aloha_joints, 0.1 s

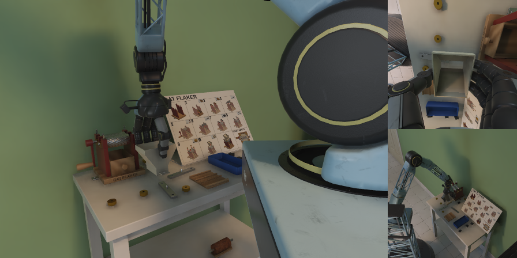R joints 39 32 -18 114 16 36 -16, 416 -472 925, 0 0 -100, 63 -78 0, 74, tips 0 -50 176, 30 48 178, 0 47 178, -30 47 178. Torso joints 507. Base. Camera 216 295 1155, 9 -97 -22, -100 -9 -4
[0.673, 0.555, -0.311, 1.995, 0.272, 0.633, -0.274, 0.49, 0.000, -0.050, 0.176, 0.030, 0.048, 0.178, 0.000, 0.047, 0.178, -0.030, 0.047, 0.178, 0.507, 0.000, 0.000, 0.000]

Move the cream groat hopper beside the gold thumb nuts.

[0.578, 0.567, -0.305, 1.974, 0.275, 0.643, -0.176, 0.39, 0.000, -0.025, 0.171, 0.030, 0.035, 0.176, 0.000, 0.032, 0.176, -0.030, 0.033, 0.176, 0.507, 0.000, 0.000, 0.000]
